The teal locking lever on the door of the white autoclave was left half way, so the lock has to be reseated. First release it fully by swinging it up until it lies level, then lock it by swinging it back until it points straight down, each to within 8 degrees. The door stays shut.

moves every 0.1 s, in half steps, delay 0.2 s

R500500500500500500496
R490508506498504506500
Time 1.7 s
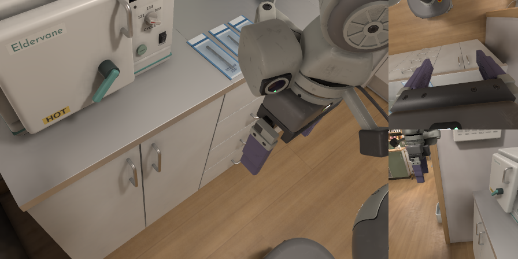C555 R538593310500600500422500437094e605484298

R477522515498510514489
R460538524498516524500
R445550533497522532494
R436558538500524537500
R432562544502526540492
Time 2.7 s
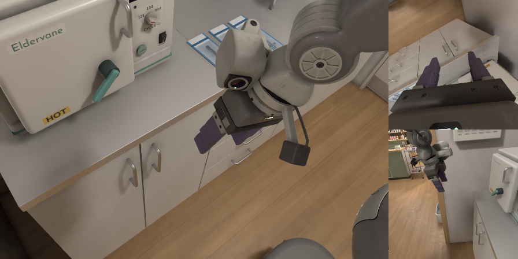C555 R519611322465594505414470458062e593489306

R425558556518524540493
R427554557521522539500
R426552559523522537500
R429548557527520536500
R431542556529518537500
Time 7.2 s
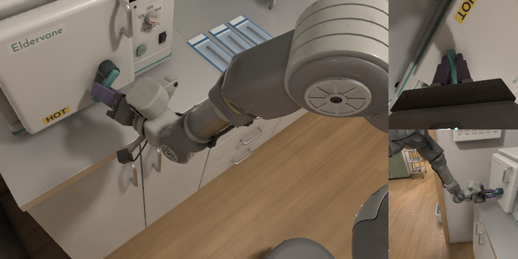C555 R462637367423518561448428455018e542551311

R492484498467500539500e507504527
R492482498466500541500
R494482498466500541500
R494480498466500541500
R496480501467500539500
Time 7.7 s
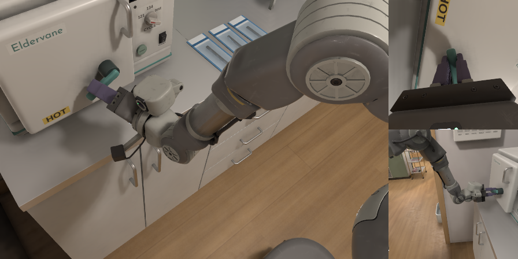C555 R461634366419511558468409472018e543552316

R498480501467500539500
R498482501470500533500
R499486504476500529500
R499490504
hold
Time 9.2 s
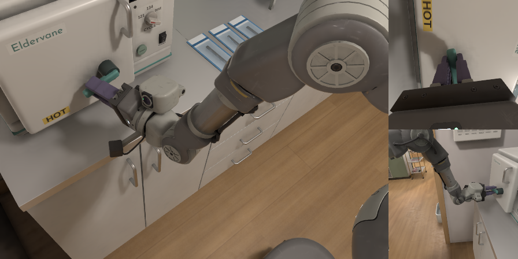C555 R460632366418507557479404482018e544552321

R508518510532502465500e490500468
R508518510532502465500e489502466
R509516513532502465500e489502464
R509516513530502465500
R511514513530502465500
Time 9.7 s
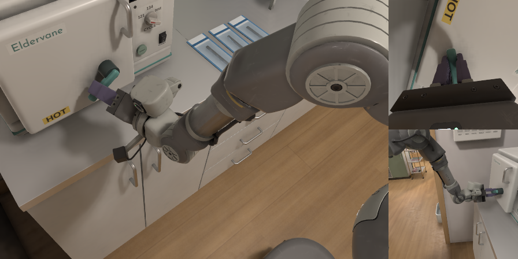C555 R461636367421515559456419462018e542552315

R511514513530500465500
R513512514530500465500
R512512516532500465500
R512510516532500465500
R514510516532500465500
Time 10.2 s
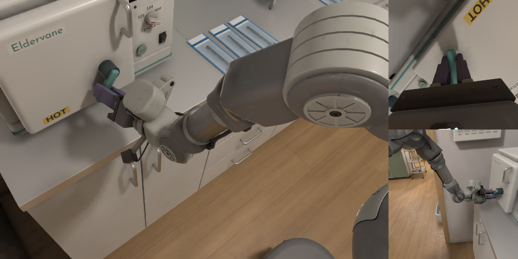C555 R464638369426522563438443446018e541552308

R514508516530500467500
R514506516530500467500
R514506516532500467500
R514504516532500467500
R512504516527500470500
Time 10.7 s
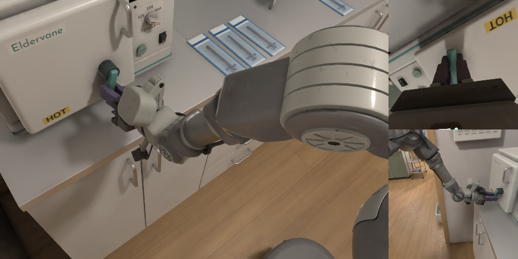C555 R466640371432525568427474437018e539553302

R511502513523500477500
R508502510514500485500
hold
hold
hold
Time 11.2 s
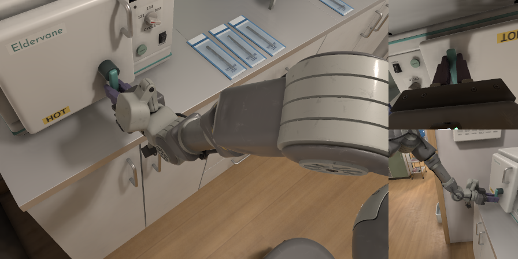C555 R468641373436526573424498435018e538555296

hold
R500500500500500500500
hold
hold
hold
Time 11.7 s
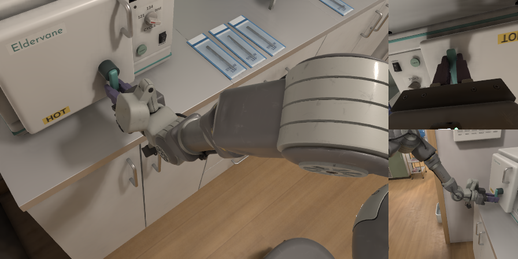C555 R469641373437526573424499435018e538555296

R500500500500500500500
hold
hold
hold
R500500500500500500520
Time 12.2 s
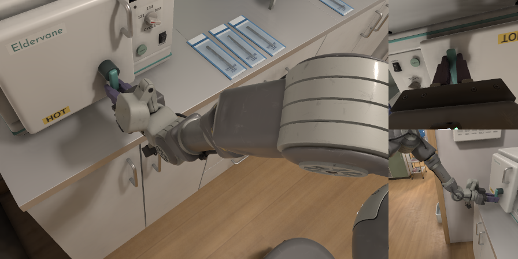C555 R469641373437526573424499435018e538555296

hold
hold
hold
hold
hold
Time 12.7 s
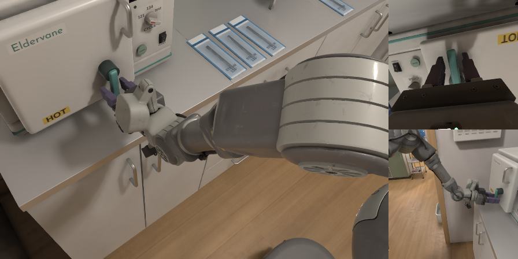C555 R468641373437526573424499435038e538555296

R505496497500500500528
R517492484499500502500
R534486466499500502535
R553480444
R566474427
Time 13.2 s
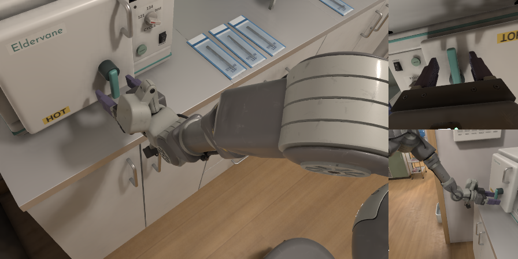C555 R470640372437526573424499435076e538554295

R572470418
R572470418
R563474430
R550480447
R529488469
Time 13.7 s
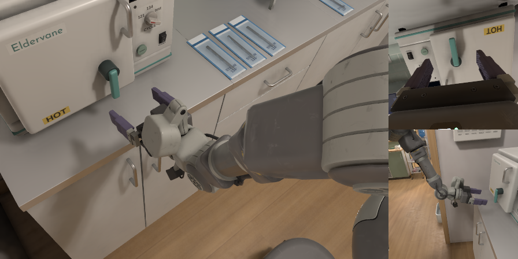C555 R484635356436526572425498434094e541543286

hold
hold
hold
hold
R501500498
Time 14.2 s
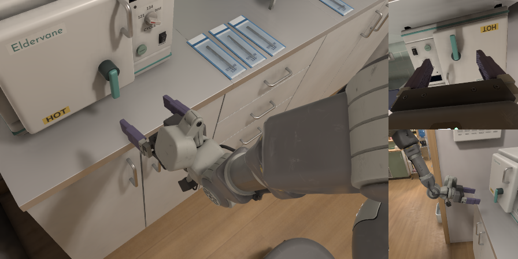C555 R488633351436526573424498435094e543539282

hold
hold
hold
hold
hold
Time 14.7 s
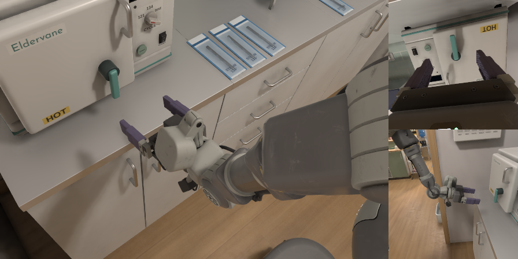C555 R488633351437526573424498435094e543539281

hold
hold
hold
hold
hold
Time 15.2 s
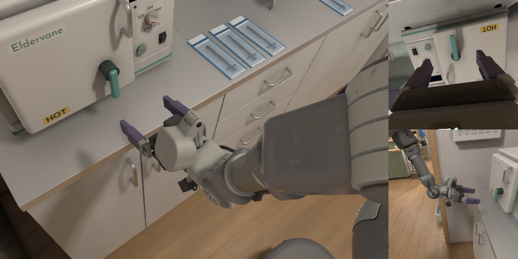C555 R488633351437526573424498435094e543539281

hold
hold
hold
hold
hold
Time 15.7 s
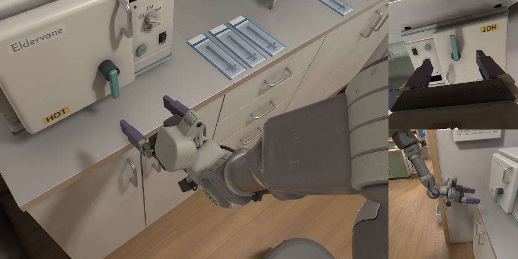C555 R488633351437526573424498435094e543539281

done
